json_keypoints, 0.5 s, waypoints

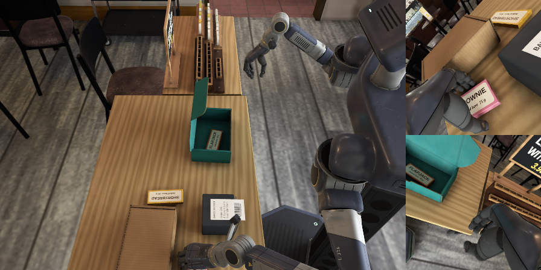R 396 -381 976, -27 9 -96, 95 16 -26, 24, tips 15 27 124, 21 66 125, 4 66 126, -13 67 122, -28 69 109. L 368 391 816, 0 -1 -100, -100 -10 0, 78, tips 15 0 125, 21 -93 126, 4 -93 125, -13 -94 121, -27 -91 108. Base. Camera 240 713 1843, 22 -61 -76, -94 -35 0
{"right": {"points": [428.6, -392.1, 1090.4, 374.6, -384.4, 981.2, 416.8, -377.2, 969.9], "thumb": [15.4, 27.1, 124.2], "index": [20.7, 66.2, 125.3], "middle": [3.9, 66.4, 125.5], "ring": [-12.5, 67.0, 121.9], "little": [-27.5, 69.1, 109.1]}, "left": {"points": [368.1, 391.5, 936.5, 319.6, 385.8, 816.4, 417.3, 395.4, 816.6], "thumb": [14.9, 0.2, 124.5], "index": [21.2, -92.7, 125.6], "middle": [4.0, -93.2, 125.2], "ring": [-12.8, -93.8, 121.3], "little": [-26.8, -91.2, 108.4]}, "base": [0.0, 0.0, 0.000]}

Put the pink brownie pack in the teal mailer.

{"right": {"points": [429.1, -392.0, 1090.2, 375.0, -384.2, 981.1, 417.3, -377.0, 969.7], "thumb": [15.5, 26.8, 124.3], "index": [20.7, 66.4, 125.4], "middle": [3.9, 66.3, 125.4], "ring": [-12.6, 67.4, 121.9], "little": [-27.5, 69.3, 109.0]}, "left": {"points": [368.2, 391.4, 936.4, 324.9, 386.4, 816.3, 411.9, 395.0, 816.4], "thumb": [15.0, -5.3, 124.5], "index": [21.2, -87.1, 125.6], "middle": [4.0, -86.1, 125.2], "ring": [-12.8, -85.2, 121.3], "little": [-27.8, -86.7, 109.4]}, "base": [0.0, -0.3, 0.000]}
